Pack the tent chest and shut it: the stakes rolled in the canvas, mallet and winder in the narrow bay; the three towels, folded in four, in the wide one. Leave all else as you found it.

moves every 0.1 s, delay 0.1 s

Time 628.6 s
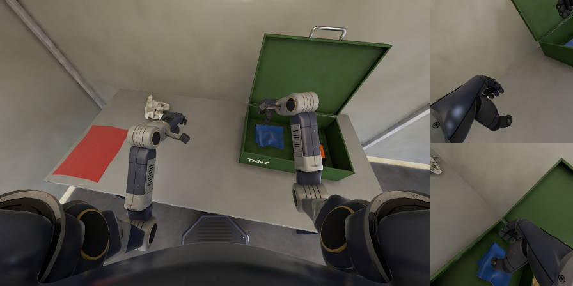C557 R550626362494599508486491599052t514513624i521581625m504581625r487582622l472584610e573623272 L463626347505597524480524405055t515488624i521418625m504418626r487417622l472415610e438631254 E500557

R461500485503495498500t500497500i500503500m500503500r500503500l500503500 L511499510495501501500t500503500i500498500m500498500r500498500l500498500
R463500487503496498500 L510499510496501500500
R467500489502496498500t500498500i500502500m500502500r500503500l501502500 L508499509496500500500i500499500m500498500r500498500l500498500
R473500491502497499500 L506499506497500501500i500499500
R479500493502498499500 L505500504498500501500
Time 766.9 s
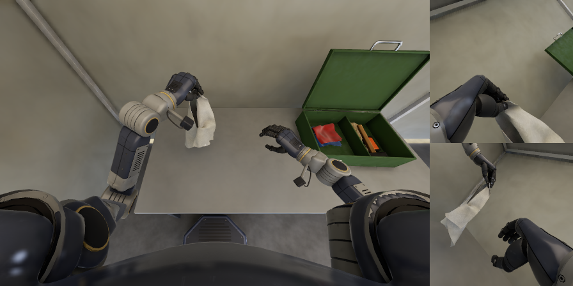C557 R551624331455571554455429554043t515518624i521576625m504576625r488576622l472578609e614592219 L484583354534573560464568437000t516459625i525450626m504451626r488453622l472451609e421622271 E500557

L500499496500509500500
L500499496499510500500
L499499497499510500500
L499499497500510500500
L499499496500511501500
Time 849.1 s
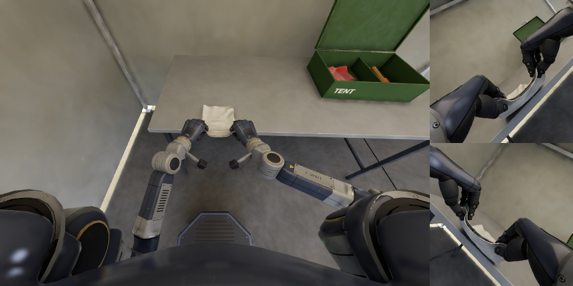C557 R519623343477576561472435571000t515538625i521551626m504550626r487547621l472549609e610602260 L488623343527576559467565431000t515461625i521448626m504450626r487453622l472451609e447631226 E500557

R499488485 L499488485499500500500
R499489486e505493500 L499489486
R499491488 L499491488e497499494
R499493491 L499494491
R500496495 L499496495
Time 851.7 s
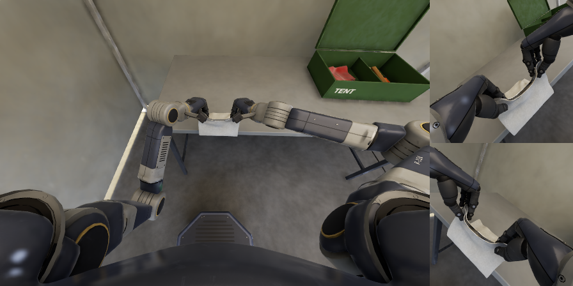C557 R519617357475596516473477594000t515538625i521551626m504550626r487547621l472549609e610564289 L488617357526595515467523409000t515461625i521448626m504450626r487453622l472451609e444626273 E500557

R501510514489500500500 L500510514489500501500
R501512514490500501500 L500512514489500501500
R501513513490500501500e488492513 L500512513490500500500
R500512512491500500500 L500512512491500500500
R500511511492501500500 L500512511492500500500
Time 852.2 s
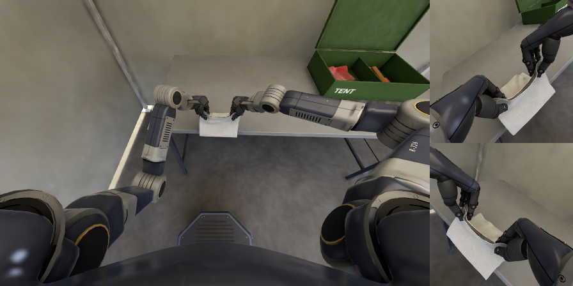C557 R519623364475597499473494596000t515538625i521551626m504550626r487547621l472549609e605559295 L488623363525597497467505406000t515461625i521448626m504450626r487453622l472451609e444621282 E500557

R500511510492501500500 L499511511493500501500
R500510510493500500500 L500510510494500501500
R500510510494500500500 L500509510494499500500
R501509510494500500500 L500509510494499500500
R500509510494500500500 L500509510494500500500
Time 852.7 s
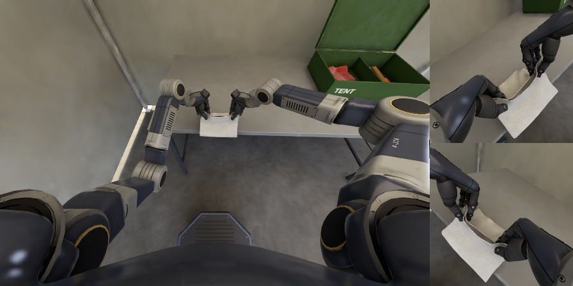C557 R519629369474596485473508596000t515538625i521551626m504550626r487547621l472549609e599562300 L489629369525595483467492406000t515461625i521448626m504450626r487453622l472451609e445616288 E500557

R500508510495500500500 L500509509495500500500
R500508508496500500500 L499508508496500500500
R500506506496500500500 L499506507497500500500
R500504505e491503506 L500504505498500500500
R500504503498500500500e493502504 L500503503498500500500
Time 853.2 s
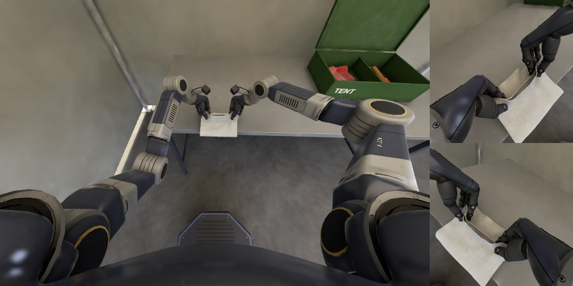C557 R520633374474594476473517595000t515538625i521551626m504550626r487547621l472549609e593566304 L489633374525594475467484407000t515461625i521448626m504450626r487453622l472451609e446612294 E500557

hold
R500500500 L500500500
hold
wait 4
R500498499
hold
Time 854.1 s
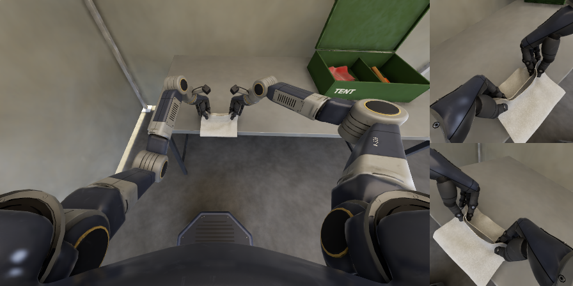C557 R520635375474593475473518595000t515538625i521551626m504550626r487547621l472549609e592567305 L489635375525593474467483407000t515461625i521448626m504450626r487453622l472451609e446611295 E500557

hold
hold
R500501501 L499501501499500500500
R500502503499500500500 L499502503
R500503505498500500500 L500502505498500500500
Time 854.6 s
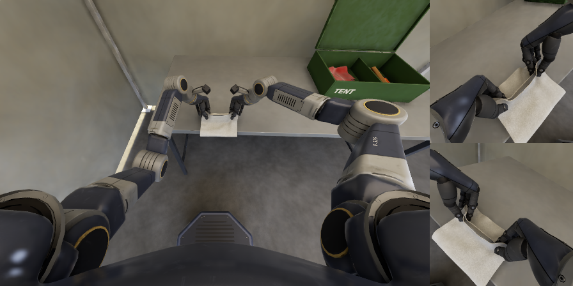C557 R520635375474593475473518595000t515538625i521551626m504550626r487547621l472549609e592567305 L489635375525593473467482407000t515461625i521448626m504450626r487453622l472451609e446610295 E500557

R500503506497500500500 L500503506498500501500
R500503506497500500500 L500503506498500501500
R500504506497500500500 L500504506497500500500
R500504506 L499504506497500500500
R500503506498500500500 L499503506498500500500
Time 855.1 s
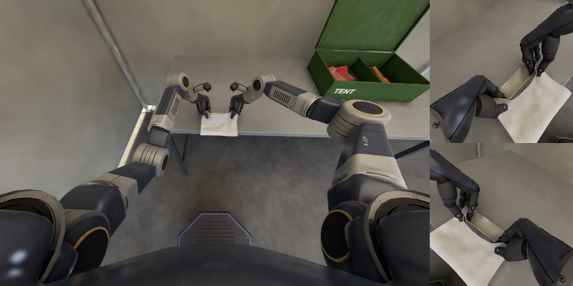C557 R520637379474592470473523593000t515538625i521551626m504550626r487547621l472549609e587570307 L489637379524592468467477409000t515461625i521448626m504450626r487453622l472451609e447606299 E500557

R500502505498500500500 L499502505498500500500
R500502503 L500502503
L500501501
hold
R500499499500500500500
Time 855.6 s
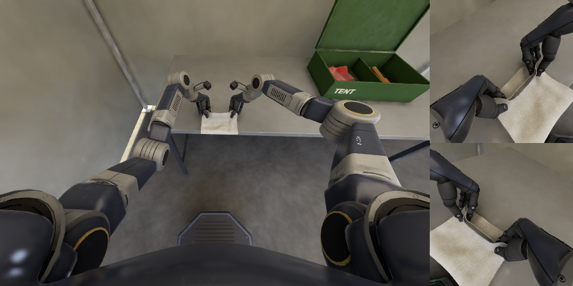C557 R520639381474591468473525593000t515538625i521551626m504550626r487547621l472549609e584571308 L489639381524591466467474409000t515461625i521448626m504450626r487453622l472451609e448603302 E500557

R500499499
hold
Li499514495
R499499500t501518493i499491496m500496497r500502501l500502500 L500499500t502484494i499510496m501504497r500498500l500498500
R499499501t500509497i499498499m500501499r500505501l500505500 L500499501t501492497i499503498m501499498r500495500l500495500
R499499503t500497499i500509501m500510500r500511501l499512501 L501499503t500504499i499490500m500490499r500490500l500489500
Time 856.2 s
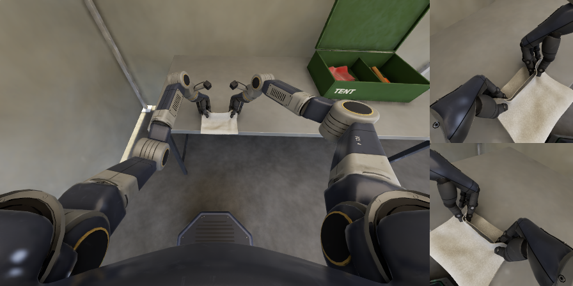C557 R520639381474591468473525593000t515537625i521551626m504550626r487548622l472550609e583571309 L489639381524591466467475409000t515461625i523448626m504450626r487452622l472450609e448602302 E500557

R499499503t500502499i500505500m500504500r500506500l500505500 L501500503t500500499i499497499m500496499r500494500l500494500
R499499503t501494499i500514499m500512500r500508499l500510500 L501499503t500510500i499490499m500488500r500489500l500490500
R499499503t500499500i500506499m500502500r500502500l501502499 L501499503t500505500i499496499m500496500r500494500l500495500
R498499503t500491500i500512500m500509500r500509500l500507500 L501498503t500510500i500491500m500491500r500491500l500492500
R498499503t500498500i500503500m500501500r500504500l500503500 L501499502t500504500i500497500m500497500r500495500
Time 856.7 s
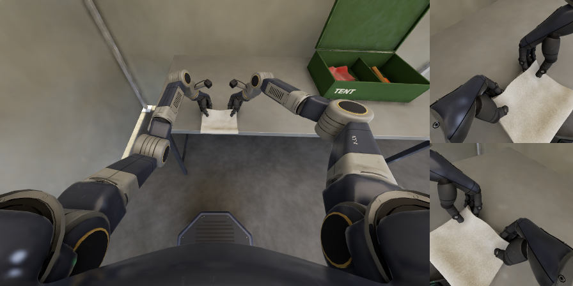C557 R520639384474591467473525593011t515534625i521560625m504560626r487559622l472561609e581572309 L490639384524591466467474409013t515467624i521439625m504439625r487439622l472437609e449600303 E500557

R499498503t500492500i500508500m500508500r500509500l500509500 L501498503t500507500i500494500m500493500r500493500l500492500
R499497503t500498500i500501499m500502500r500503500l500504500 L500498503m500496500l500495500
R499497503t500492500i500507500m500508500r500508500l500508500 L500497503t500506500i500494500m500494500r500494500l500494500
R499497504t500497500i500502500m500502500r500502500l500502500 L501497503
R499495505t500492500i500507500m500507500r500507500l500507500 L501495505t500506500i500494500m500495500r500495500l500494500
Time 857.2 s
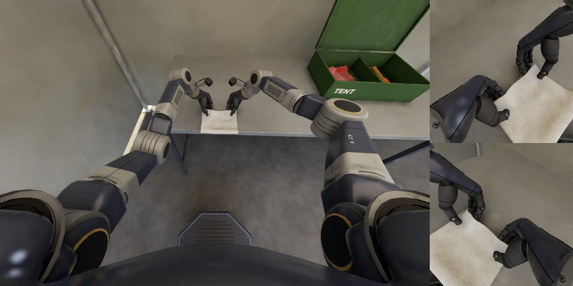C557 R519638386474591467473525593027t515526625i521568626m504568626r487569622l472570610e578572311 L490638386524591466467474409030t515475624i521431625m504430625r487430622l472428609e450597305 E500557

R499493505t500498500i500502500m500502500r500502500l500502500 L501493505m500496500r500496500
R499491504t500494500i500506500m500506500r500506500l500506500 L501491504t500505500i500496500m500496500r500496500l500496500
R499489502t500498500i500502500m500502500r500502500l500502500 L501489502r500497500l500497500
R500487501t500496500i500504500m500504500r500504500l500504500 L500487500m500498500
R500485500e497490504 L500485500i500499500
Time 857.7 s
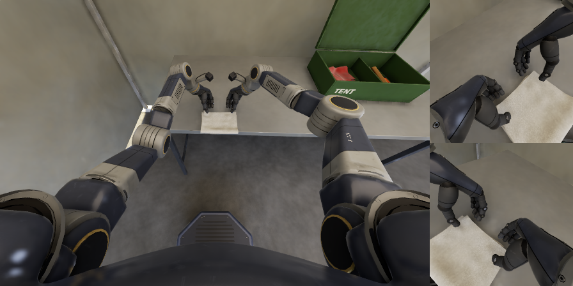C557 R519634389474591467473525593039t515520625i521574626m504574626r487574622l472576610e576570312 L491634389524591466467474409042t514482624i521425625m504425625r487424622l472422609e451593308 E500557

R500483499 L499483499
R500482499 L499483499
R500484499 L500484499
R500488498 L500487498
R500493498 L500493498
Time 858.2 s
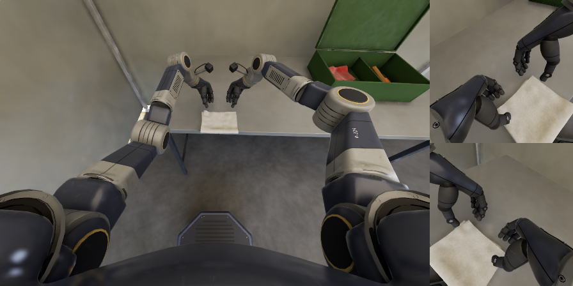C557 R519625389474591468473525593043t515518625i521576626m504576626r487576622l472578610e577564312 L491625389524591466467475409043t514482624i521424625m504424625r487424622l472421609e451589309 E500557

hold
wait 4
R499500498
hold
L500499498
hold
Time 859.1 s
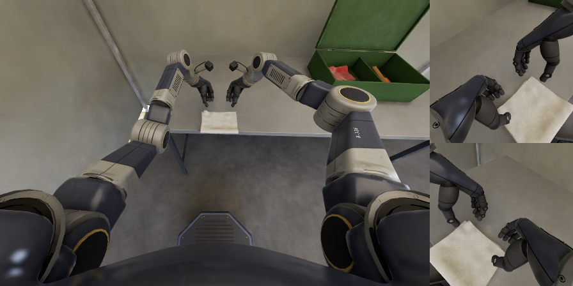C557 R519624389474591467473525593043t515518625i521576626m504576626r487576622l472578610e577564312 L491624389524591466467475409043t514482624i521424625m504424625r487424622l472421609e451589309 E500557

hold
R498499494503500499500t500499500 L496497495502500500500
R494499489507500499500i500501500r500501500l501501500 L492495491505500501500
R492498485510500499500 L490493487508500501500
R491498482512500499500t500499500m500501500l500501500 L488491485509500501500t501499500
R490499480514500498500e519488491 L486492483510499502500t501500500
